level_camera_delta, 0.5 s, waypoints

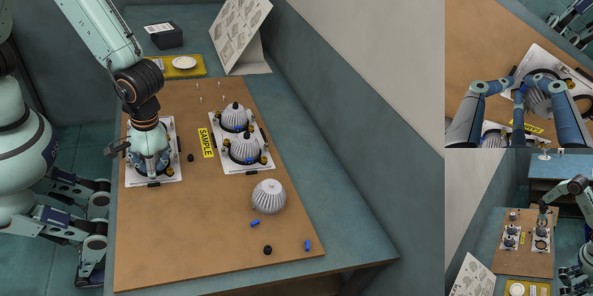R -151 581 528, -1 100 0, -22 0 98, 22, tips 0 -18 146, 17 9 146, -17 9 146. Base. Camera 637, 3 69 73, 100 -4 0

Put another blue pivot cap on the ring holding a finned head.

R500509500500500500497t500500500i498499500m502499499 B500500500
